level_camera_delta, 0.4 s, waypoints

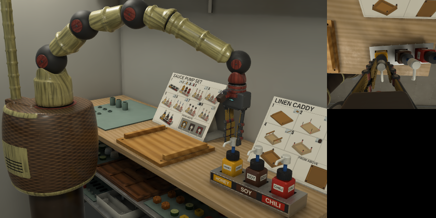R 255 483 1288, 0 100 1, 66 1 -75, 28. Base. Camera 664, 0 28 96, 100 0 0

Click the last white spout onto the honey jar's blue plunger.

R500496500499500500491 B500500500
